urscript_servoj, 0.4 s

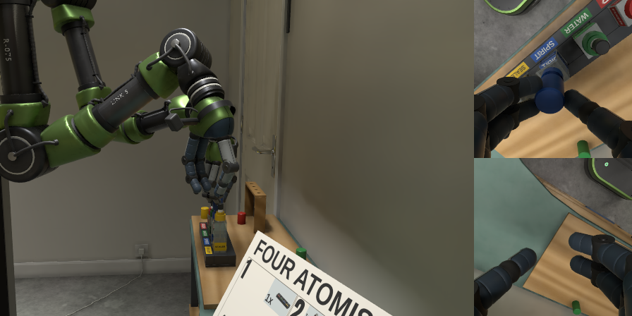R joints 11 -4 132 -27 -96 -147, 420 -340 1076, 0 0 -100, -57 82 0, 28, tips 0 -23 145, 12 22 146, -12 22 147. L joints -40 13 95 -38 -101 -105, 472 -36 977, -4 -3 -100, 71 70 -5, 17, tips 0 17 145, 12 -18 146, -12 -18 146. Torso joints 753. Base. Camera 346 -1087 1251, 16 97 -16, 99 -15 3
servoj([0.1977, -0.0703, 2.3075, -0.4668, -1.6789, -2.5593]) # right
rq_move(198) # right
set_thumb([0.000, -0.023, 0.145]) # right
set_index([0.012, 0.022, 0.146]) # right
set_middle([-0.012, 0.022, 0.147]) # right
servoj([-0.7064, 0.2267, 1.6502, -0.6573, -1.7640, -1.8315]) # left
rq_move(220) # left
set_thumb([0.000, 0.017, 0.145]) # left
set_index([0.012, -0.018, 0.146]) # left
set_middle([-0.012, -0.018, 0.146]) # left
set_torso([0.753])
set_base([0.000, 0.000, 0.0000])

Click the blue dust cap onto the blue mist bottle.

servoj([-0.7065, 0.2238, 1.6424, -0.6559, -1.7547, -1.8239]) # left
rq_move(250) # left
set_thumb([0.000, 0.010, 0.142]) # left
set_index([0.012, -0.012, 0.144]) # left
set_middle([-0.012, -0.013, 0.144]) # left
